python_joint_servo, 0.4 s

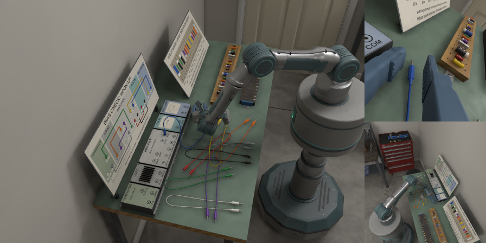R joints -35 67 84 -67 75 -36, 609 141 49, 34 -84 -41, -90 -42 12, 32. Torso joints 267. Base. Camera 214 1369 1328, 27 -63 -73, -94 -34 -5
arm.servo_j([-0.617, 1.171, 1.474, -1.168, 1.305, -0.633])
arm.gripper.move(0.032)
torso.move(0.267)
base.move(0.000, 0.000, 0.000)

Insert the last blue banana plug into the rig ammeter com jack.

arm.servo_j([-0.616, 1.203, 1.450, -1.189, 1.308, -0.647])
